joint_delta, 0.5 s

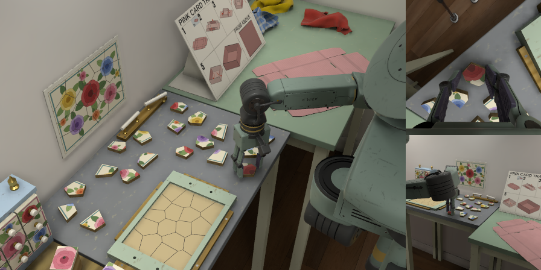R joints 102 102 -79 135 -74 89 -108, 505 -181 26, 0 0 -100, 63 78 0, 53. Torso joints 568. Base. Camera 176 680 976, 36 -65 -67, -88 -48 -1

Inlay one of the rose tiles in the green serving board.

R501504509498509504499488 B500500500
